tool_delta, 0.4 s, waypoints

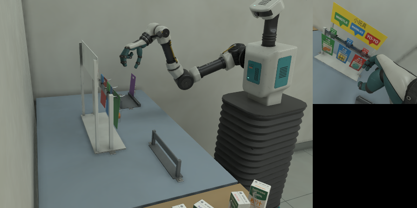R -110 335 1338, -14 96 -25, -88 -23 -41, 43, tips 15 18 124, 23 76 125, 6 76 126, -10 40 66, -21 39 59. Base. Camera 606, 2 37 93, 100 -6 0

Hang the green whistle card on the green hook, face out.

R497499499500500500501t500499500i500500500m500501500r500500500l500500500 B500500500
